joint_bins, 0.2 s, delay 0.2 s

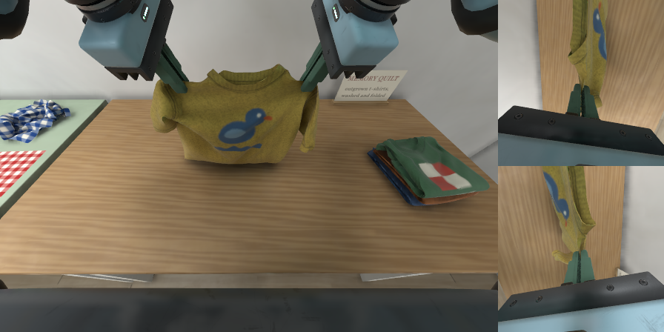R joints 138 33 -70 110 89 -98 -23, 505 -102 1091, 43 14 -89, 88 14 45, 3. L joints 136 35 -67 112 89 -100 -23, 498 118 1092, 44 -14 -89, -88 14 -45, 4. Torso joints 333. Base. Head 0 52. Camera 213 0 1226, 62 0 -79, 0 -100 0

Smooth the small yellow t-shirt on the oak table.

129 127 129 125 127 128 126 12 129 127 129 125 127 128 126 0 128 128 128 128 128 128
